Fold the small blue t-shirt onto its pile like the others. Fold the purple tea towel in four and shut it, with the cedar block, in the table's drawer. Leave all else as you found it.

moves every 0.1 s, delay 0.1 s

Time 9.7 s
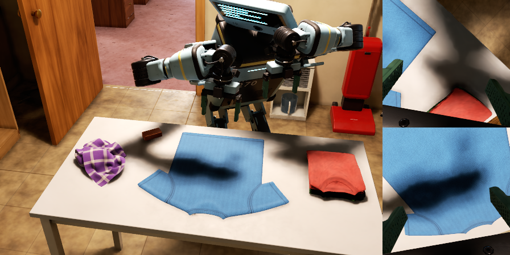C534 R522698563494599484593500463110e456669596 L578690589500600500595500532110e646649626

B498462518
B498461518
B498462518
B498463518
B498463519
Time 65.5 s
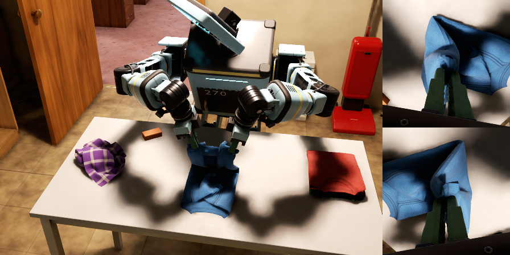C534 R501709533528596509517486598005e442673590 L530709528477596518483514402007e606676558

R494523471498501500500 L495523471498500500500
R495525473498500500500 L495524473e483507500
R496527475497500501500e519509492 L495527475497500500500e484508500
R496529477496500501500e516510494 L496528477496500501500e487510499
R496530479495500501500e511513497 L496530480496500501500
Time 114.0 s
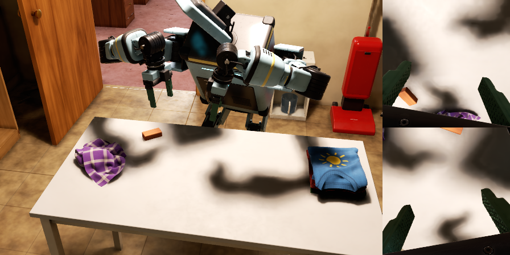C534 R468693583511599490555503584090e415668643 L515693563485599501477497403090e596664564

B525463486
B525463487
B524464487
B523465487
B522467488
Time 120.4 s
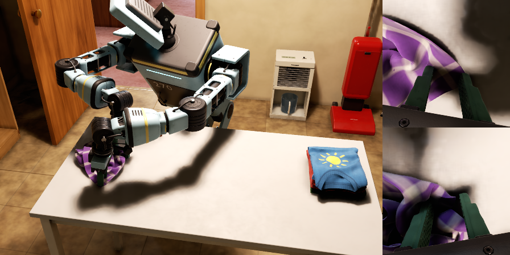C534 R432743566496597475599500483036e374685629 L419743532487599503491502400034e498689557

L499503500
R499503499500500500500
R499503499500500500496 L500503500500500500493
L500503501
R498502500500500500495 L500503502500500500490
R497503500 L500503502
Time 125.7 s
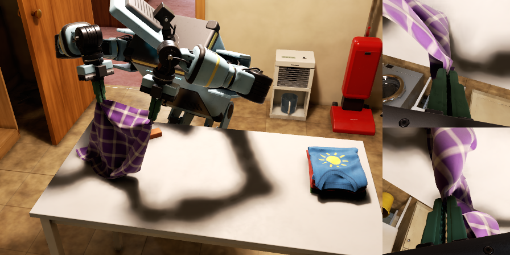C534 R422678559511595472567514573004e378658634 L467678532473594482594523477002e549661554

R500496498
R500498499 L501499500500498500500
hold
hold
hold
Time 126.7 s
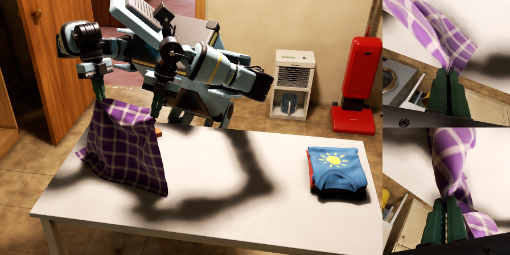C534 R422676558512595472564514575004e379657633 L468676532473594480596523483002e550659555

hold
hold
hold
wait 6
R498497504499496501500 L499497503501498501500
R497493508499491503500e496494506 L498493506502495502500
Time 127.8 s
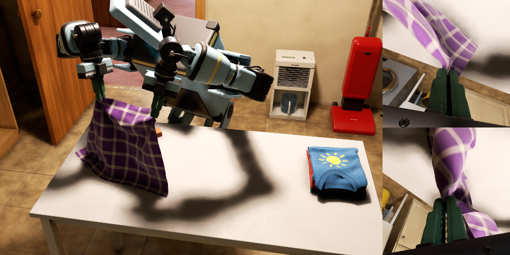C534 R422676558512595472564515576004e379657633 L468676532473594481596524484002e550660555

R495490512498487506500 L497489510503492502500
R494488514498486507500 L497488512503491502500
R493487514498485507500 L496488513503491503500e497490504
R494487514498484507500 L496487513503491503500e497490504
R494487515498484507500 L496487512504491502500e496490504
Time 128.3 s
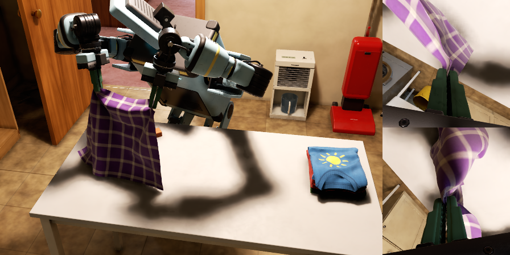C534 R419670565508595471540523588004e376654637 L466670538472594481596529500002e549656556

R493487515497484506500 L496487512504491503500
R493488514498484507500 L496488512503491503500
R493488514498485507500 L496487513503491503500
R495487514498485507500 L497487512504490502500
R494487515498484507500 L497487512504490502500
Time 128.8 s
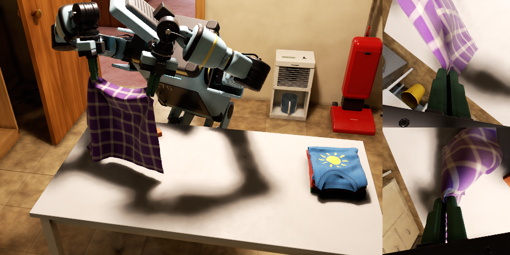C534 R416663573505595469509530595004e373652642 L464663545470594482593533518002e547651558

R494487514498484507500 L496487512503491503500
R494487514497484507500e494494511 L496487512503491503500
R494487514497484507500e494494512 L497487512504491503500
R493487515498485507500e495495511 L496487513504491503500
R493488514498485506500 L496488512503491502500
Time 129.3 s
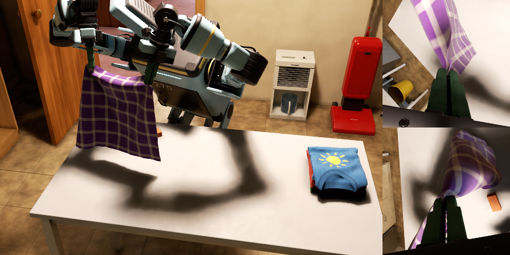C534 R412656580503594466476534591004e370649647 L462656551468593484586536536002e545646560

R494488513498485506500 L496488512503491502500
R495490511498488506495 L497490510503492502500
R497492508499491504500 L498492507502495502500
R499496504500495502500 L499496503501498501500
L500499500500499500500
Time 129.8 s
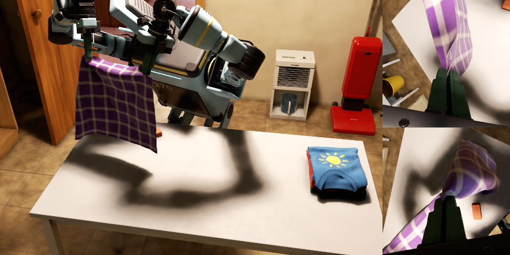C534 R410651586502593464453533582003e368648651 L461650557467593483579537549002e542642563

hold
hold
hold
hold
hold
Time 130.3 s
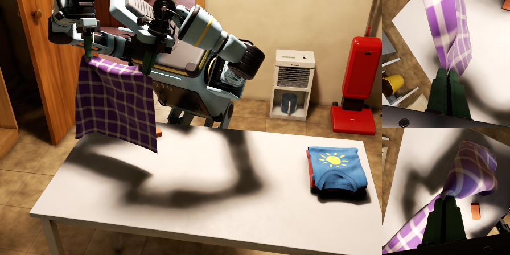C534 R410650586502593464453533582003e368648651 L461650557467593483579537549002e542642563

B499503502
B496507507
B493513512
B491518516
B488522520
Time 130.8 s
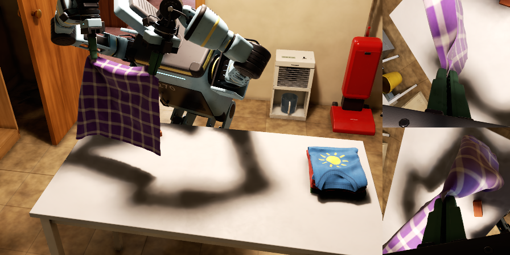C534 R416651584503593464451533581003e372648648 L468650556468593482578536551002e548642564

B486526523
B484529526
B483532529
B482534531
B481535533
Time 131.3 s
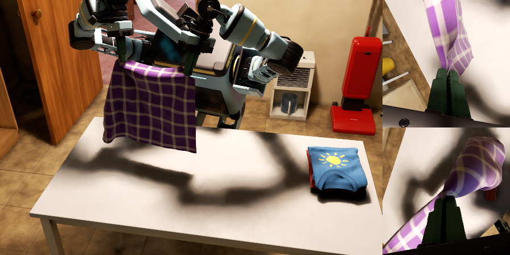C534 R444651577506593464443533576003e392648638 L498650554470593479572537559002e575642569

B481536533
B481536533
B481535532
B482532530
L499500501 B484530527
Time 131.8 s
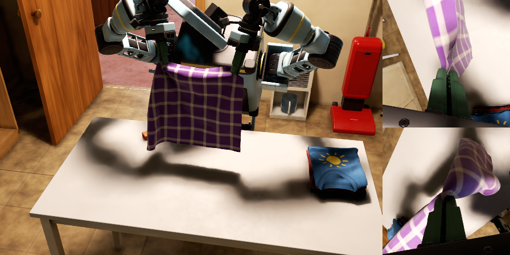C534 R479651572510593466434533568003e420648626 L536650556472593476564537567002e610642581

B486527524
B487523521
B490519518
B493514513
B495509509
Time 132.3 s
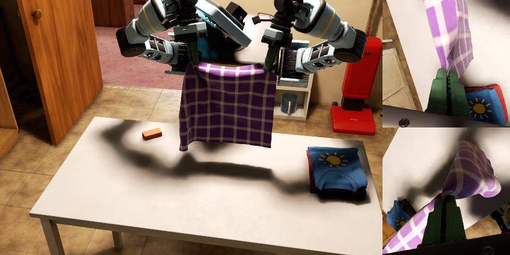C534 R503650572513593466429533562003e441648619 L561650560474593473559537572002e635642592

B498504504
hold
hold
hold
hold
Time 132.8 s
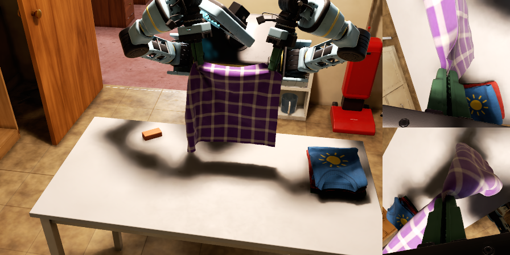C534 R505651571514593467429533562003e445648618 L563650560475593473558537573002e639642594

hold
hold
hold
hold
hold
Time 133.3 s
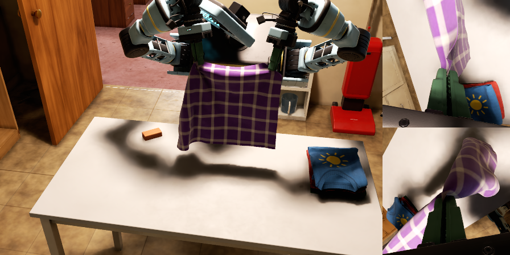C534 R506651571514593467428533562003e445648618 L564650561475593473558537573002e639642594

hold
hold
hold
hold
hold
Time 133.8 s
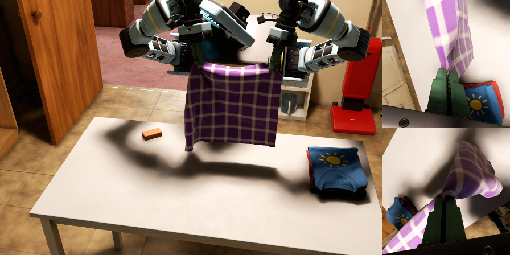C534 R506651571514593467428533562003e445648618 L564650561475593473558537573002e639642594

hold
hold
hold
hold
hold
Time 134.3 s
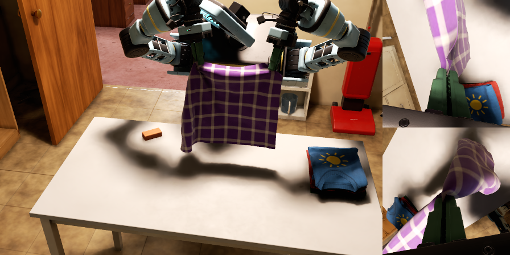C534 R506651571514593467428533562003e445648618 L564650561475593473558537573002e639642594

hold
hold
hold
hold
hold
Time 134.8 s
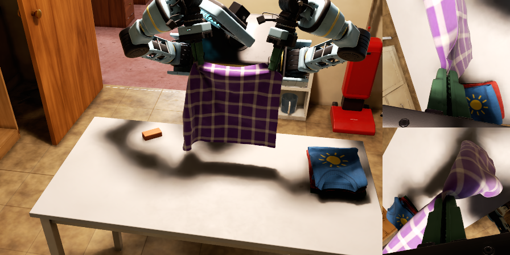C534 R506651571514593467428533562003e445648618 L564650561475593473558537573002e639642594

hold
hold
hold
hold
hold
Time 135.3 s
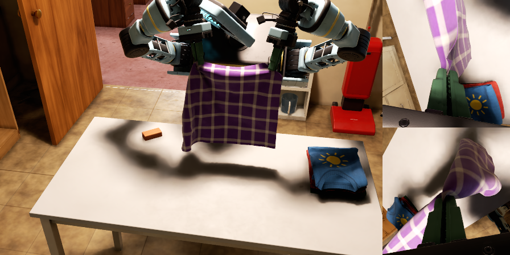C534 R506651571514593467428533562003e445648618 L564650561475593473558537573002e639642594

hold
hold
hold
hold
hold
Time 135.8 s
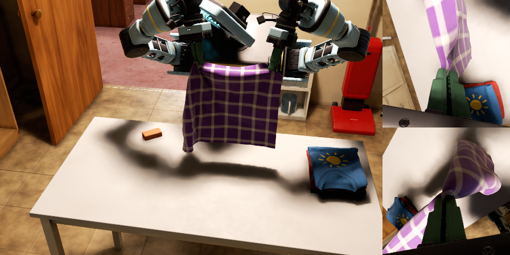C534 R506651571514593467428533562003e445648618 L564650561475593473558537573002e639642594

hold
hold
hold
hold
hold
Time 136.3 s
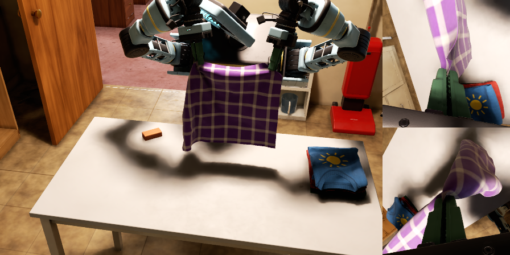C534 R506651571514593467428533562003e445648618 L564650561475593473558537573002e639642594

hold
hold
R501507511 L502508511
R503515521501499500500 L505516521501500499500
R504522522 L506522523502500498500
R504525517502499500500 L506525518502499497500
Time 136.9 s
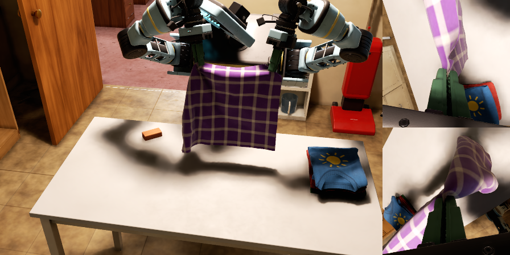C534 R506654576514593467428533561003e442650619 L565654565475593473558536573002e642643594

R502527506e489508504 L504527507502499498500
R501526496502499500500e490505505 L503527497502500498500
R500525487e493508501 L501525487
R500525481 L500524481
R499525475 L499525476
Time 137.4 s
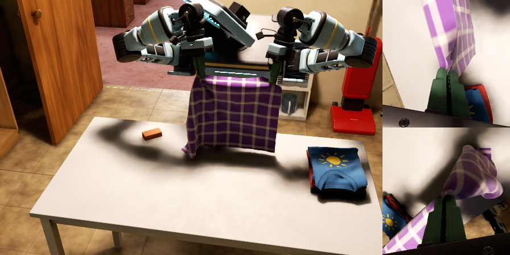C534 R508668578515594470427531561003e437655620 L567668567479595476559532574002e646649593

R499524473500501500500 L499524473e502512494
R499523472499502499500 L499524472499500501500
R499522473498502499500 L499522473
R499523474498502500500 L499522474498499500500
R499523474499503500500 L499522474498499500500
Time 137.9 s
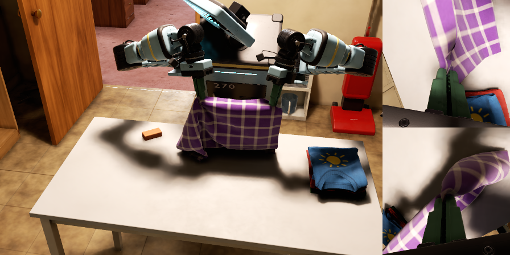C534 R507681564515594469429532563003e438663615 L566681553478594476559533574002e646657589

R499522474499503499500 L500522474
R499522475499503499500e503509495 L500522475498500501500
R499521476498502500500 L499522476
R499521476498503500500 L500521476498499500500e496508495
R500522476499503499500e507517491 L499521475498499500500e495507495
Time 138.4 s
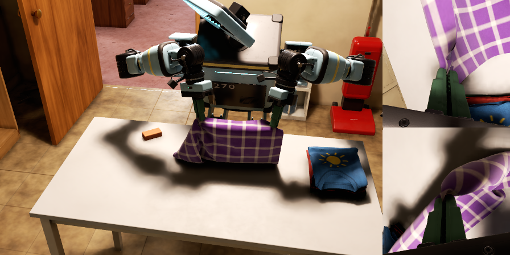C534 R507693550514593466432534565003e440669612 L566694539478594473558535573002e645664585

R499522475499504499500 L499522475498500500500e496510495
R499522475498505499500 L500522476498500501500e496510495
R499521475498505499500 L500521475498499501500e496512495
R500521474498505498500 L500521474498499501500e494513494
R500521473498505498500 L500522474497500500500e493512494
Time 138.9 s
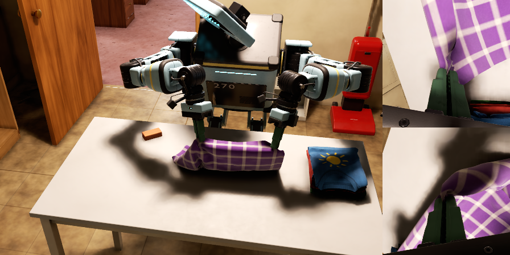C534 R507706536513592463438536570003e444676607 L566706526478593469557538573002e642669582

R499522474498505498500 L500521474497500500500e492512494
R499522474498505498500 L500521474498499500500e490510494
R499522474498506498500 L499521473498499501500
R499521473498506499500 L499520473497499501500
R500520473498507498500 L500520473
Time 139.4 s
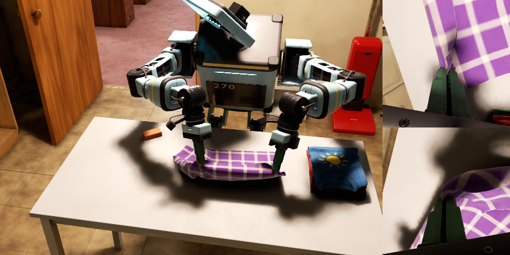C534 R507718522513590459447541574003e451683603 L566718511478591466557541571002e637676579

R500520473498508497500 L500520473497500500500
R499520473498509496500 L499520473496500501500
R499519473498509497500 L499519474497499501500
R499516478499507497500 L500515478498499500500
R499511485499505498500 L500510484498499500500
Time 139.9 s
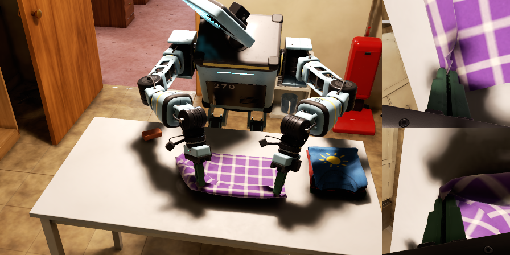C534 R507729507511589455460545580003e462689599 L565729497477589462556545570002e629683576

R499505492499503499500 L500505492
L500501498499500500500
hold
hold
hold
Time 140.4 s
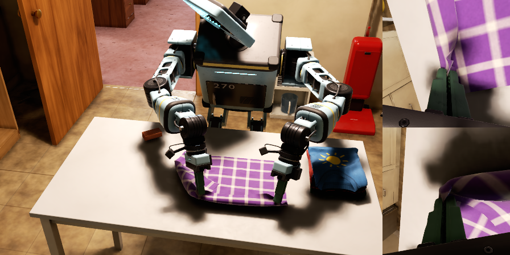C534 R506732503511588454464547581003e466690598 L565732493477589459556546569002e627685575

hold
hold
R500500500500500500533 L500500500500500500534
hold
hold
hold
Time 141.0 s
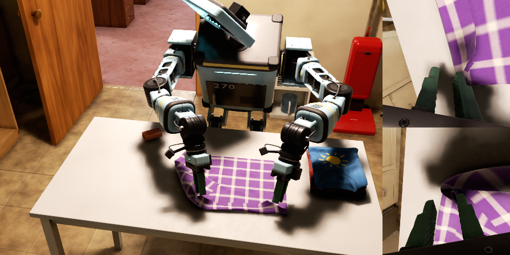C534 R506732503511588454464547581035e466690598 L565732493477589460556546569027e627685575

hold
hold
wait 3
R499496503502500500500 L500496502502501499500
R498490506504499500500 L500491505504502498500e495490500
R495477511505498500500 L502481510505503497500
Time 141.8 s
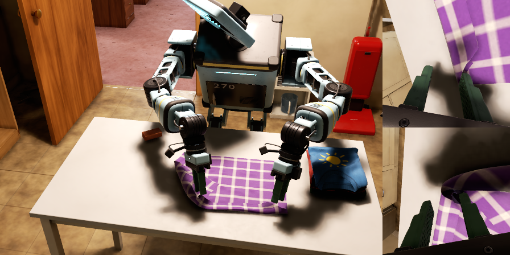C534 R506730504511589456464545582036e466690598 L565731493477590462557544570036e626685575

R491466516505497501500 L505472514504503496500
R489466521505497502500 L507473518504504496500
R489475525506497503500e483484507 L508479521505504496500
R488484529506496503500e477487509 L509486525505504495500
R486489533507496503500 L510490530505505495500
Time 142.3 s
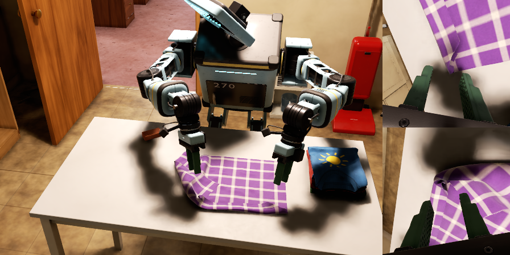C534 R501716514510593465459536584036e460681600 L568718502482594471564534569036e628677576

R485493537507497503500 L512493536506505496500
R485492540507497502500 L513492539506504496500e523491509
R485494543508496502500 L513494542506505495500
R485495545508496503500 L512495543506505495500
R487496545507496503500 L511496542506505496500
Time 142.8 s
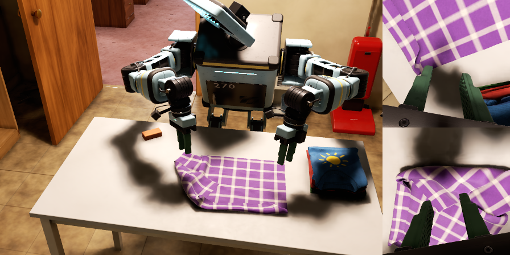C534 R492712536507597478451523584036e445679607 L575714523488597481573522565036e640672580

R488498544507497503500e475497518 L509498542506504496500
R489501542508497503500 L506500540506504496500
R492503540508497502500 L504502536506504495500
R499508539508497502500 L502508534507504495500e504498503
R506513539508497502500e491500508 L501512532507504495500e502498502
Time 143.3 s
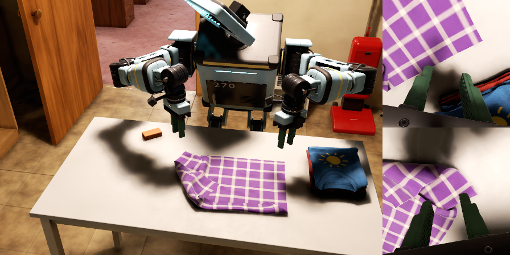C534 R487711559503599490446510583036e432679615 L578714544495600492579509560036e648671584

R509514533507498502500e493493507 L500513526506503496500e501502500
R508511524505499501500e496493504 L499511519504502497500
R505508514504499501500 L499508511
hold
L500500500
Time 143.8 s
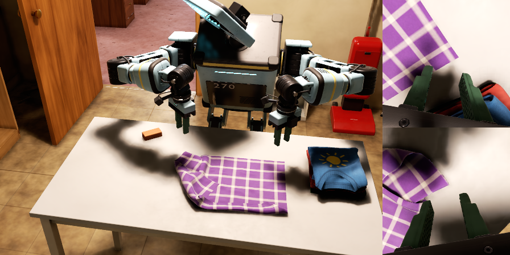C534 R490717572500600500443500582036e429678618 L578719555500600500582500558036e649672585

hold
hold
R502503499500504500500 L500501500
R503506497500509499497 L501503500
R504511496500514499500 L502508499
R505517495500517500500 L502514499501501500500
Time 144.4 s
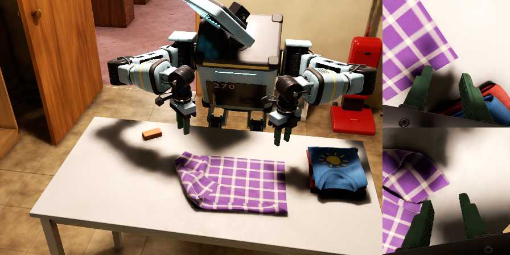C534 R491718571500600500448500586033e430678618 L578720555500600500582500558036e649672585

R504522496500519500500 L502518500
R503524496500519500500 L501521500
R502527498500516500500 L501525500
R502529499500512500500 L501528499
R501528500e500511500 L500527500e502509498
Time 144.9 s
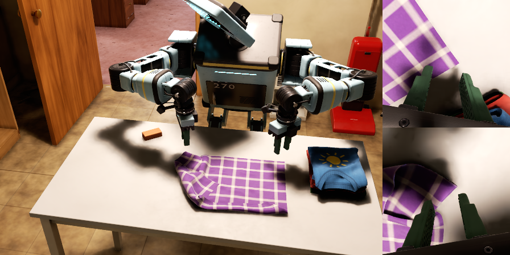C534 R493730570500600500479500598033e431684616 L579730555500600501582500557036e650677584

R500523499500502500500e500508500 L500523500
R499514500 L500513500
L500505500
L500500500
hold
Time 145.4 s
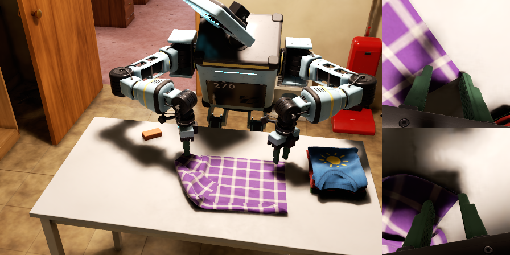C534 R493740570500600500485500599033e430688616 L579740555500600501582500557036e650681584

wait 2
R500502499 L500502500
R500505498 L500505500
R500506498 L499507499500499500500
R500505498 L499506499
hold
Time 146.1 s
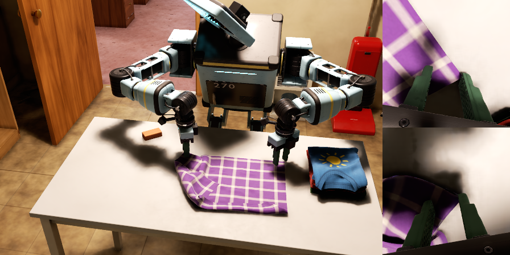C534 R493741569500600500485500599033e430689616 L579742555500600500582500557036e650682584

hold
hold
R500501500 L500501500
R500502500 L500502500
R500503500 L500503500
R500503500 L500503500
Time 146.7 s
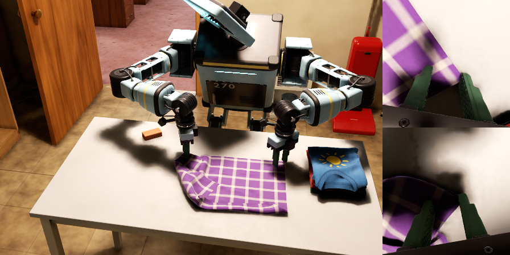C534 R493742569500600500485500599033e431689616 L579743555500600500582500558036e650683584

R500503500 L500503500
R500503500 L500503500
R500503500 L500503500
R500503500
R500503499501500500494 L500503500500500500493
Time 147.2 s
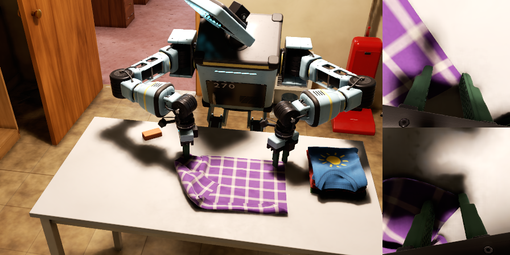C534 R493744569500600500485500599033e431690616 L579744555500600500582500558036e650683584

R500503498 L499503499
R500503498500500500492 L498503498500500500490
R500503498 L498503498500500500496
R500503498500500500497 L498503498500500500497
R500503497 L498503498
